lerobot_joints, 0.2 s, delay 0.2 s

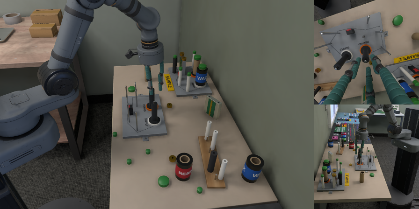R joints 4 4 23 108 -17 53 -12, 576 -68 119, 6 -4 -100, 14 99 -3, 38. Torso joints 711. Base. Camera 11 -723 718, 52 58 -62, 75 -66 0
{"j1.pos": 3.8, "j2.pos": 3.7, "j3.pos": 23.0, "j4.pos": 107.5, "j5.pos": -16.8, "j6.pos": 53.3, "j7.pos": -11.9, "grip.pos": 30, "t1.pos": 711.0, "forward.pos": 0.0, "left.pos": 0.0, "turn_left.pos": 0.0}

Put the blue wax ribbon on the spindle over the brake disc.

{"j1.pos": 7.1, "j2.pos": 4.8, "j3.pos": 20.0, "j4.pos": 102.6, "j5.pos": -20.8, "j6.pos": 61.4, "j7.pos": -14.9, "grip.pos": 61, "t1.pos": 710.9, "forward.pos": -0.2, "left.pos": 0.2, "turn_left.pos": 0.0}
